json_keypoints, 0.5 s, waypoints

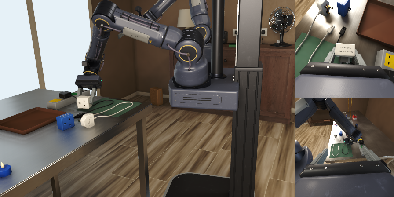R 418 -70 293, 22 90 -37, 97 -22 4, 110. L 524 247 40, -6 64 -76, 100 9 0, 54. Camera -140 1312 409, 31 -90 -29, -95 -31 -5
{"right": {"points": [391.8, -178.0, 338.3, 355.0, -55.5, 290.8, 481.7, -84.3, 296.2]}, "left": {"points": [531.1, 169.9, 131.5, 561.1, 250.4, 39.8, 487.0, 243.9, 40.1]}}

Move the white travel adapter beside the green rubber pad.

{"right": {"points": [392.0, -178.0, 338.3, 355.2, -55.5, 290.6, 481.9, -84.4, 296.1]}, "left": {"points": [530.9, 169.0, 122.1, 575.4, 250.4, 30.3, 473.4, 242.3, 30.7]}}
